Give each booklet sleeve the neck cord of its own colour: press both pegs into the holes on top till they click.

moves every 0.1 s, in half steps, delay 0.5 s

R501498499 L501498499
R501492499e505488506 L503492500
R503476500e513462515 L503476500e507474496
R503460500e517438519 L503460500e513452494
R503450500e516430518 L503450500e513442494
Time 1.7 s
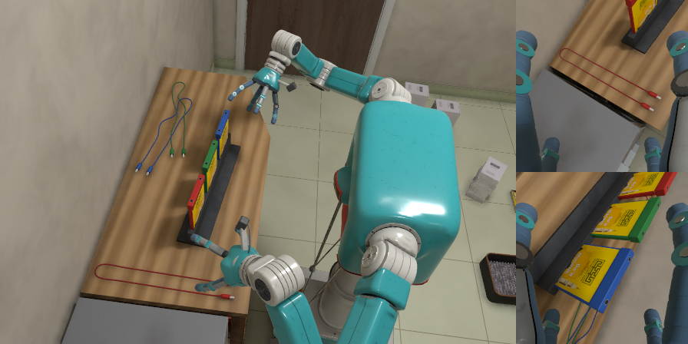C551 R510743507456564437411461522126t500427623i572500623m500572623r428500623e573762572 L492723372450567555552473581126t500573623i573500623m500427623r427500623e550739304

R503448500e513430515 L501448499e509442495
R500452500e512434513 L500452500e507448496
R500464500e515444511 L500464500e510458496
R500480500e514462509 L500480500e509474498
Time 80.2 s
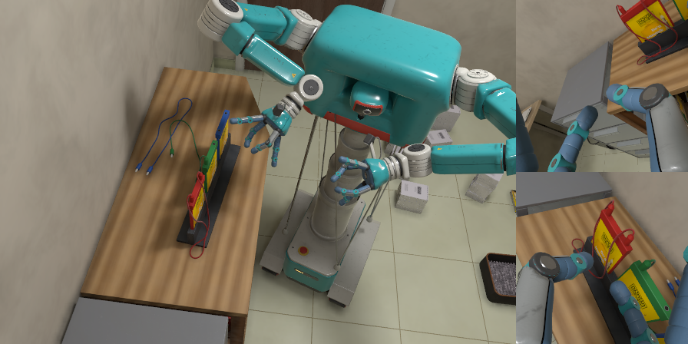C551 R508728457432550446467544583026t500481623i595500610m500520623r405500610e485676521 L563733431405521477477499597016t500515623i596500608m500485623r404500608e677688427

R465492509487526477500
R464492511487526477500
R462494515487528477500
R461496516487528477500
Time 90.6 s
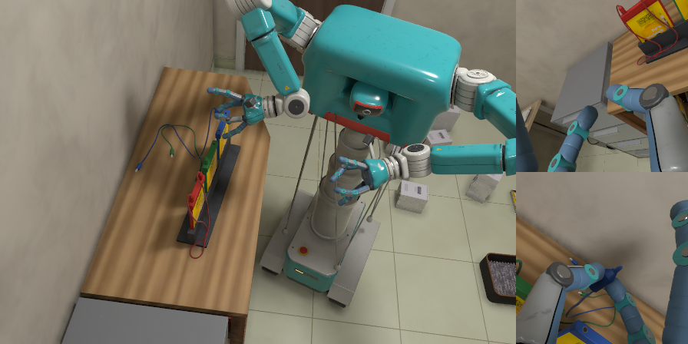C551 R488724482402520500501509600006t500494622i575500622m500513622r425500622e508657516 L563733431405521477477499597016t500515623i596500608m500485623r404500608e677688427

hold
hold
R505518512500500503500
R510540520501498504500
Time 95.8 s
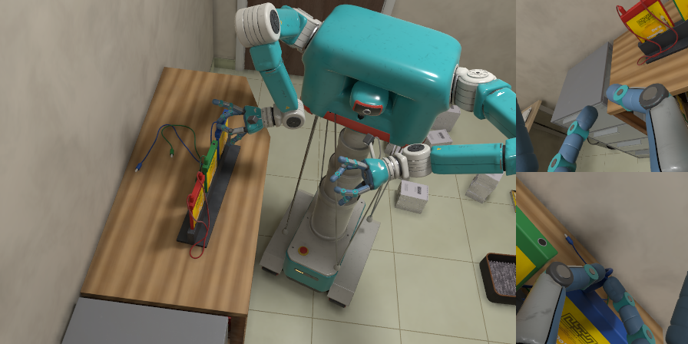C551 R488746492402520495495500600001t500496620i589500614m500510620r411500614e510669504 L563733431405521477477499597016t500515623i596500608m500485623r404500608e677688427

R500510503500500494500t500515489m500476482r505500502
R500514503t500516488i496500502m500475481r504500502
hold
hold
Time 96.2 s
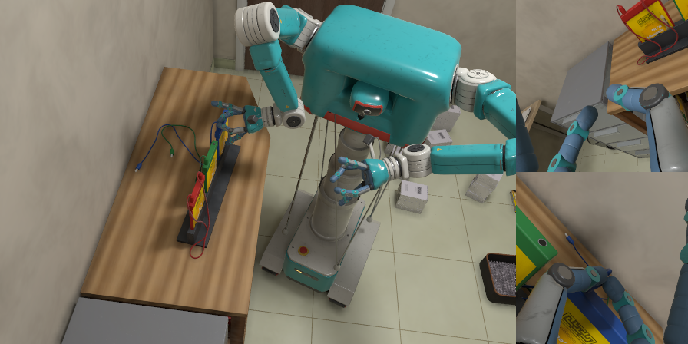C551 R488746492402521495495500600000t500497620i582500619m500510621r418500619e510669504 L563733431405521477477499597016t500515623i596500608m500485623r404500608e677688427

hold
hold
R499508501500500497500
R499504501
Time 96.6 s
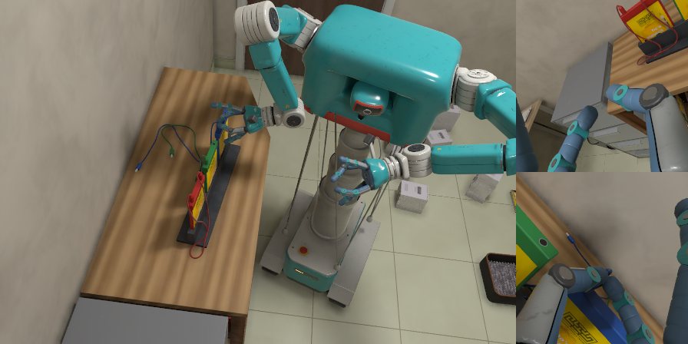C551 R488746492403522495495501600000t500497620i577500621m500510621r424500621e510669505 L564733431405521477477499597016t500515623i596500608m500485623r404500608e677688427

R499504501501500499500
R500504503
hold
R500504503499500499500
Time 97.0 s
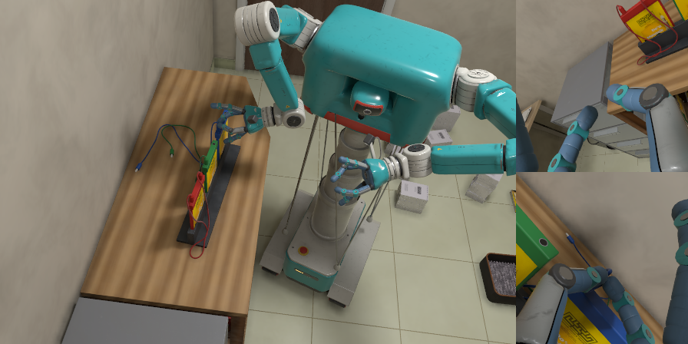C551 R488746492403522495495500600000t500497620i576500622m500510621r425500622e510669505 L564733431405521477477499597016t500515623i596500608m500485623r404500608e677688427

hold
hold
hold
R500500503
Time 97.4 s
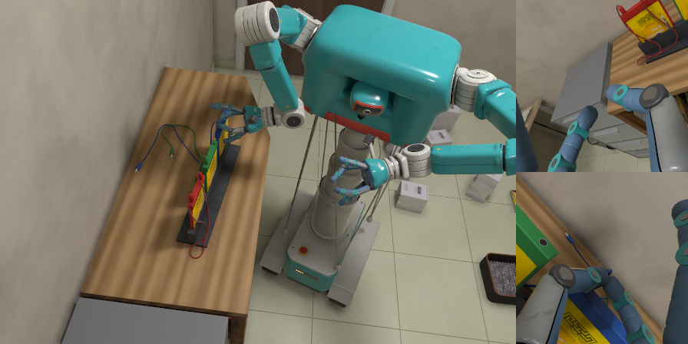C551 R488746492403522495495500600000t500497620i576500622m500510621r425500622e510669504 L563733431405521477477499597016t500515623i596500608m500485623r404500608e677688427

R501498501500500500500t500511492i504500498m500480486r495500498
Rt500499499i513500493m500493496r486500492
R504498502t500489503i515500491m500504502r485500491
R521490503t500487504m500506503r485500489
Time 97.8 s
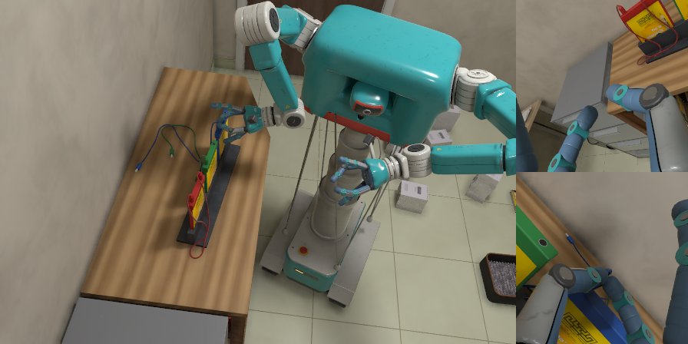C551 R488746492403522495495500600000t500497620i576500622m500510621r425500622e510669504 L563733431405521477477499597016t500515623i596500608m500485623r404500608e677688427

R540476502t500488504i510500492m500508504r491500493
R541450501t500495502m500504502r494500495
R530432503496502498500t500496500m500505500
R510438505489508491500t500496500m500504500
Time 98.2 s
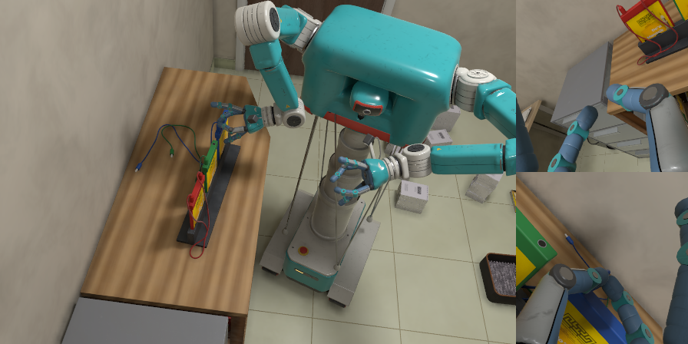C551 R488745492402521495495500600000t500497619i584500618m500509620r416500618e510668505 L563733431405521477477499597016t500515623i596500608m500485623r404500608e677688427

R493454504483516483500t500497500m500504500
R484472500478520482500
R480484502476520481500
R479490503476520481500
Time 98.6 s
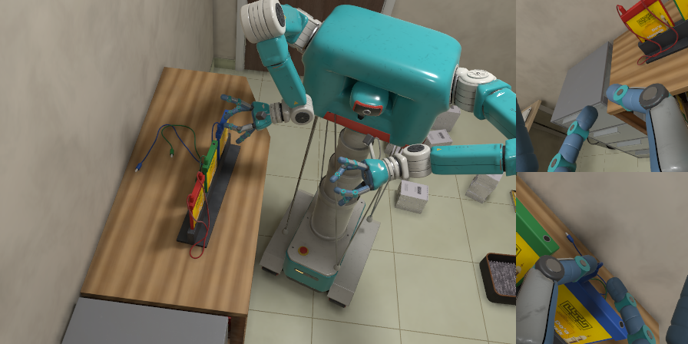C551 R495738492403522495495501600018t500484624i595500610m500515623r405500609e514661508 L563733431405521477477499597016t500515623i596500608m500485623r404500608e677688427

R477492504476520481500
R476492503476520481500
R476492503476518481500
R474494504474518483500
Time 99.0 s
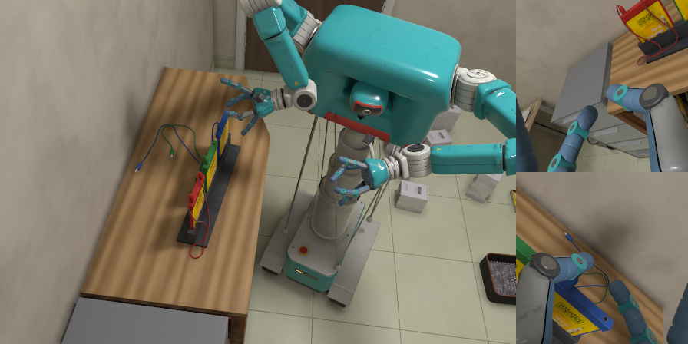C551 R494730493406533502507514599025t500481623i596500609m500519623r404500608e507654520 L563733431405521477477499597016t500515623i596500608m500485623r404500608e677688427

R473494505474520483500
R470494505474520483500
R467496505474518483500e457518554
R466500506474518483500e450530555
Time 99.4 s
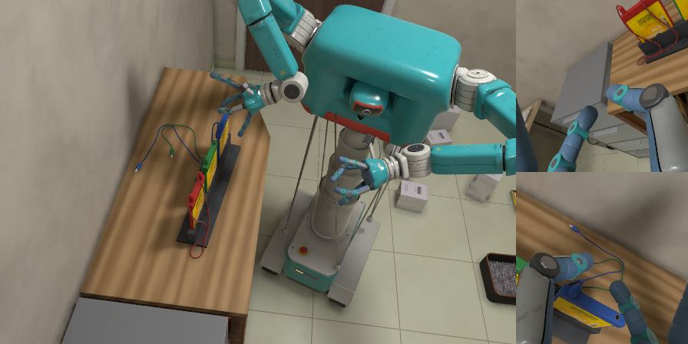C551 R488729493413548508525530592025t500481623i596500609m500519623r404500608e498654531 L563733431405521477477499597016t500515623i596500608m500485623r404500608e677688427

R465504509474520483500e454534554
R462508512475520484500e457538554
R462512512475520484500e456544555
R459522515474520483500e458548558
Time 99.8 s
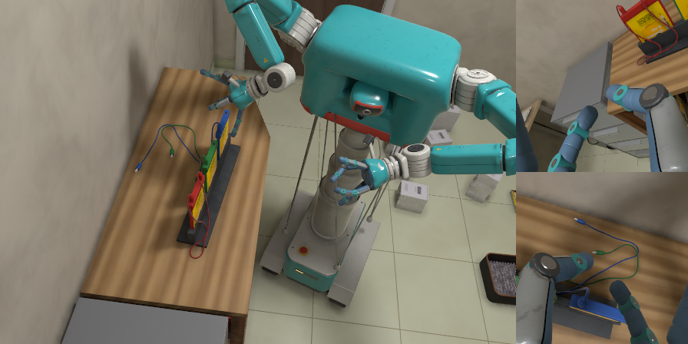C551 R482728494421561509542543580025t500481623i596500609m500519623r404500608e489656542 L563733431405521477477499597016t500515623i596500608m500485623r404500608e677688427

R456534520473520484500e461554561
R457548524475520484500e468554560
R460560527474518483500e477552558
R463572530474518483500e478558562
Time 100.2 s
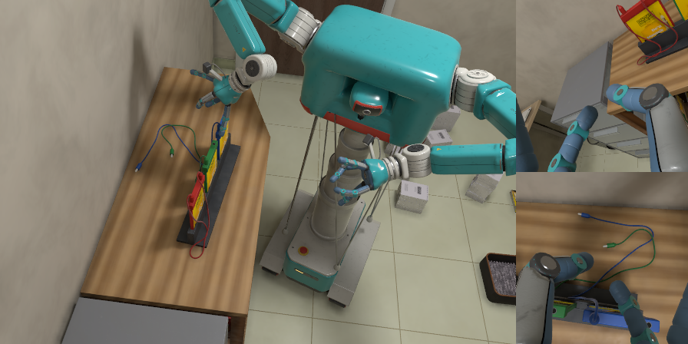C551 R473731497433574507561550561025t500481623i596500608m500519623r404500608e479664555 L563733431405521477477499597016t500515623i596500608m500485623r404500608e677688427

R467582535476518481500
R472584535476518481500
R478584533473518481500
R481580533473518481500
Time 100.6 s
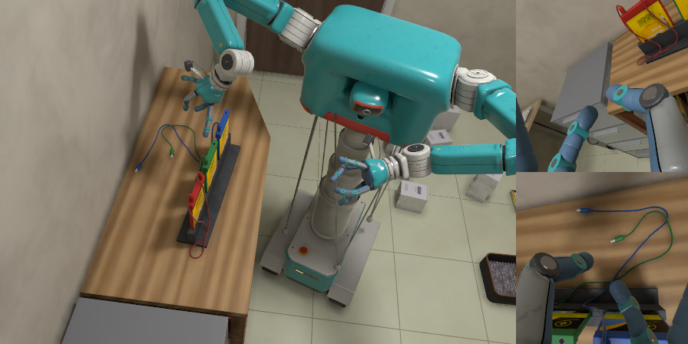C551 R464740500442582501574551543025t500481623i596500608m500519623r404500608e472676568 L563733431405521477477499597016t500515623i596500608m500485623r404500608e677688427

R482572532474518483500
R487558525478516484500
R492542518484512488500
R495520510492506494500
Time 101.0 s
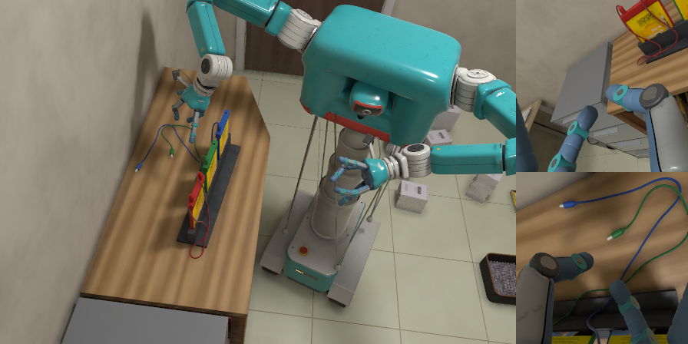C551 R457759507454588492585547523025t500481623i596500608m500519623r404500608e470687581 L563733431405521477477499597016t500515623i596500608m500485623r404500608e677688427

hold
hold
R501498501
R500500500
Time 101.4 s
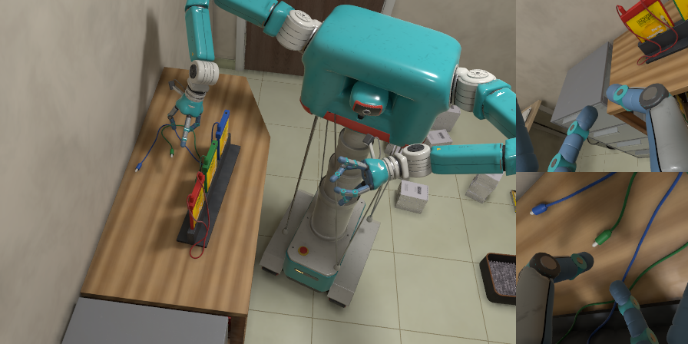C551 R454774513464591480593538505025t500481623i596500608m500519623r404500608e471691588 L563733431405521477477499597016t500515623i596500608m500485623r404500608e677688427

R493508495502498490500
R485518492505498482500
R478528490509498476500
R474534486510498469500
R473536484510496469500e484512445
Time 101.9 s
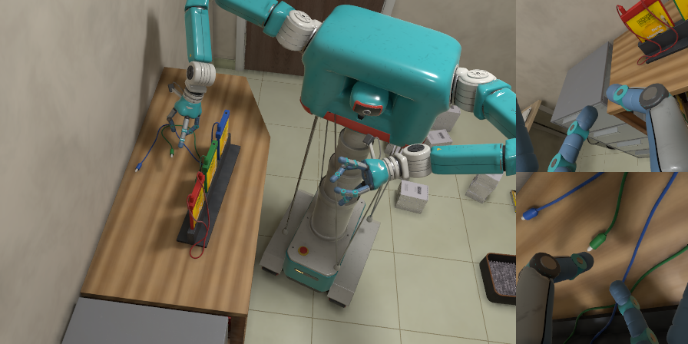C551 R453776513465591479593536503025t500481623i596500608m500519623r404500608e471691588 L563733431405521477477499597016t500515623i596500608m500485623r404500608e677688427

R474536486509496471500e484520442
R481538490507498478500
R489538494502498487500
R496534498500500494500
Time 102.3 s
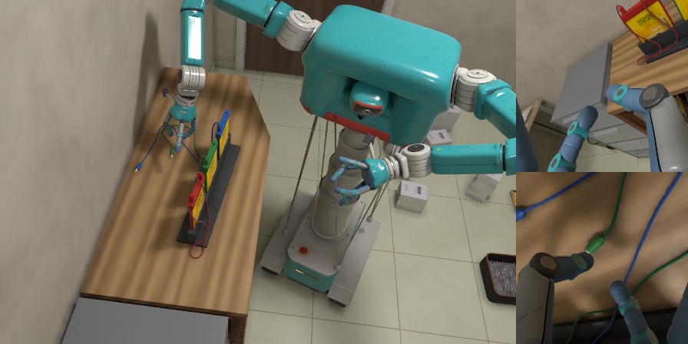C551 R450782511480597484597522506025t500481623i596500608m500519623r404500608e468691580 L563733431405521477477499597016t500515623i596500608m500485623r404500608e677688427

R499526501
R500514503
Rt500504500m500496500
Rm500495500
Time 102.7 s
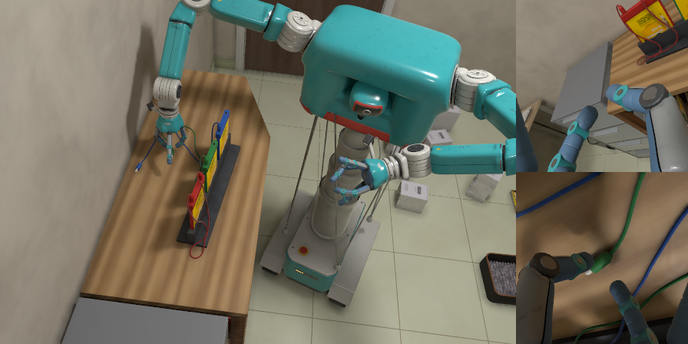C551 R446791508499599490600501509025t500481623i596500608m500519623r404500608e465695570 L563733431405521477477499597016t500515623i596500608m500485623r404500608e677688427

hold
Rt500504500m500495500
Rt500504500m500495500
hold
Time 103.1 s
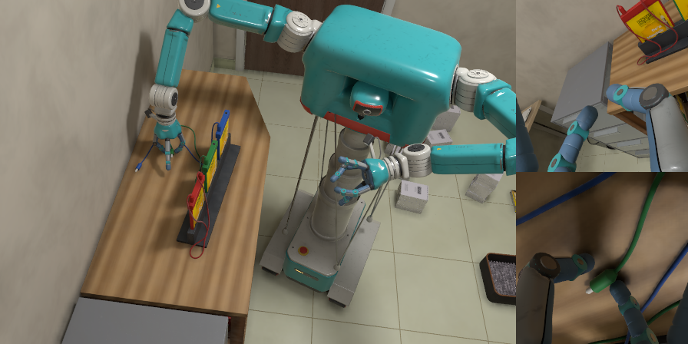C551 R445795508501599489600500509024t500482623i596500608m500519623r404500608e465697568 L564733431405521477477499597016t500515623i596500608m500485623r404500608e677688427

Rt500504500m500495500
Rt500499500m500499500
Rt500507496i499500501m500488493r502500502
Rt500515490i497500503m500477484r503500503
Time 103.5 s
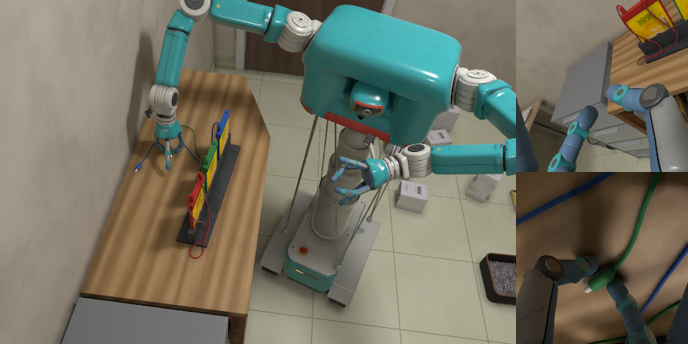C551 R445795508501599489600500509014t500487623i596500608m500514623r404500608e465697568 L563733431405521477477499597016t500515623i596500608m500485623r404500608e677688427

R503504503t500520487i495500504m500472479r505500504
R504488504i495500504r505500504
R505470503i495500504m500474481r505500504
R503454500i495500504r505500504
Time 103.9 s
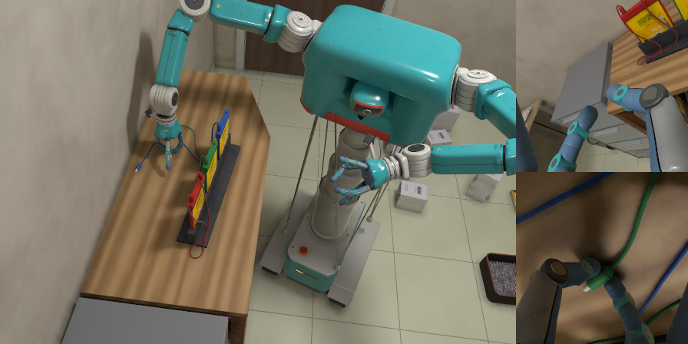C551 R445795508501599489600500509010t500488623i596500608m500512623r404500608e465697568 L564733431405521477477499597016t500515623i596500608m500485623r404500608e677688427

R501450501i494500504r506500504
R501454501
R501462501i494500504r506500504
R501476501i494500503r506500503
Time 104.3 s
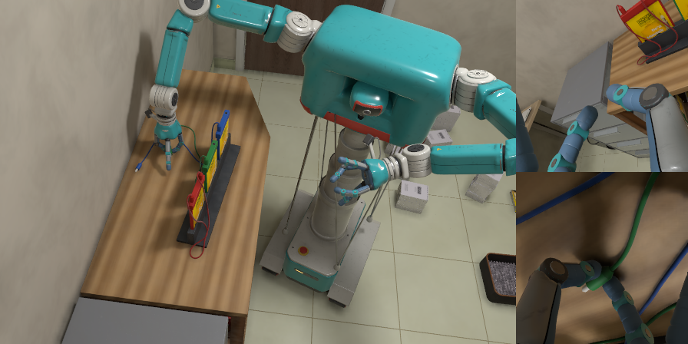C551 R445794508501599490600500509006t500490621i591500612m500510621r409500613e465696569 L563733431405521477477499597016t500515623i596500608m500485623r404500608e677688427

Ri494500503r506500503
Ri494500503
Ri495500502r505500502
R501494499501498501500t500521485m500470476
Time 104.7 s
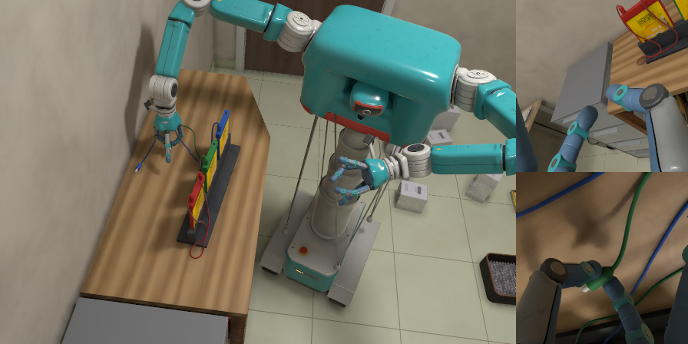C551 R446783508501599490600500508006t500490621i585500617m500510621r416500617e466693574 L563733431405521477477499597016t500515623i596500608m500485623r404500608e677688427

R507476493507494505500t500523482m500467472e502486487
R518454484514490509500t500524482m500467471
R527432476522486513500
R533418474526482517500
